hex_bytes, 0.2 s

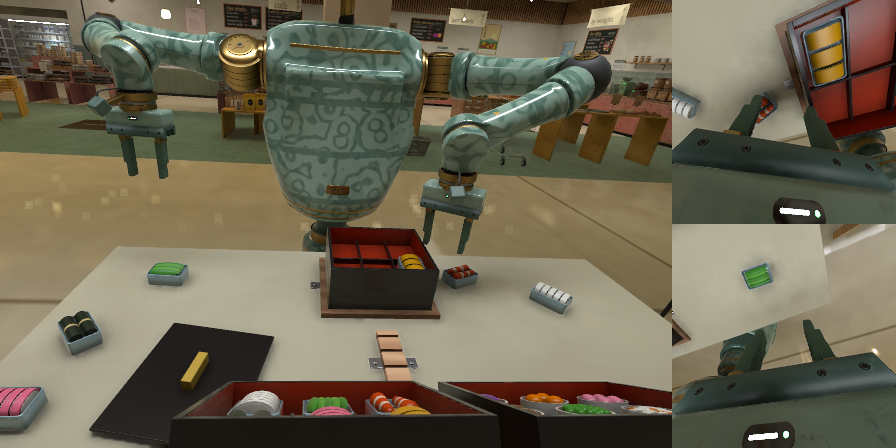R -366 235 708, 0 100 -1, -100 0 7, 52. L 243 329 652, 1 100 1, -87 1 49, 60. Base. Camera 447, 3 42 91, 100 -7 0

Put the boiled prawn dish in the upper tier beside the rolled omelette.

8008008008008008008747207808707DB8129AF758800800800
